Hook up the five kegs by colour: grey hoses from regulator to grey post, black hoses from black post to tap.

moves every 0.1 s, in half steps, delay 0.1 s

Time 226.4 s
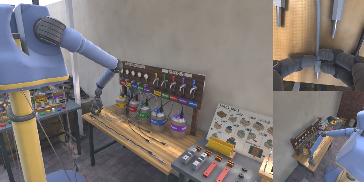C518 R391710682484598508438497422005t500484659i515508660m485514660e457560605

R498462501
R500426500500502500500
R509396502500514500500
R523384499500528500500e556442483
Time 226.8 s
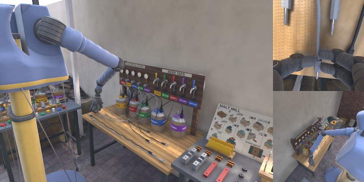C518 R391701683485598509437497422005t500484659i515508660m485514660e461555604

R538384501500542500500
R547394503500554500500
R551400501500558500500
R551400503499560498500
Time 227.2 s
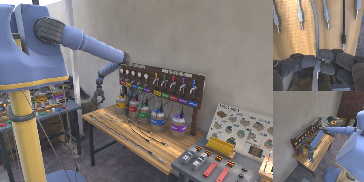C518 R399677683489598514417498444005t500484659i515508660m485514660e474544598

R549402504499560498500e532460482
R549402504499560498500e529454487
R551402503499558498500
R551400503499560498500
